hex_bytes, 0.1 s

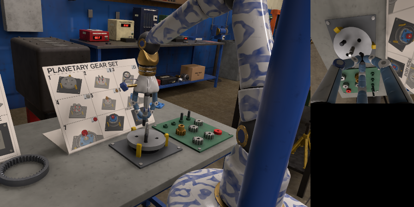R -14 335 826, 0 100 0, -13 0 99, 6, tips 0 -10 146, 9 5 147, -11 6 147. Base. Camera 444, 2 33 94, 100 -7 0

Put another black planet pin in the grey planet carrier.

84A7BA7FE8107FE7C6FFF800800800800800800800800800800800800
